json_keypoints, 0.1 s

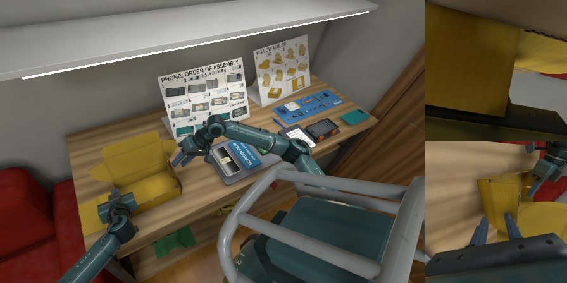R 530 22 105, 12 61 -78, -10 79 61, 36. L 549 264 47, 89 -1 -46, 1 100 -1, 2. Base. Camera 64 186 792, 55 -36 -75, -48 -87 6
{"right": {"points": [515.7, -52.0, 198.9, 532.6, -0.2, 88.4, 527.2, 43.7, 122.1]}, "left": {"points": [442.8, 264.8, 102.7, 549.4, 274.6, 47.3, 549.2, 252.6, 47.4]}, "base": [0.0, 0.0, 0.000]}

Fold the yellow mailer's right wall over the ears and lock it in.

{"right": {"points": [511.6, -17.0, 188.8, 542.8, 21.9, 74.7, 532.9, 77.3, 110.4]}, "left": {"points": [443.2, 265.3, 90.2, 549.6, 274.0, 34.5, 549.5, 254.0, 34.7]}}
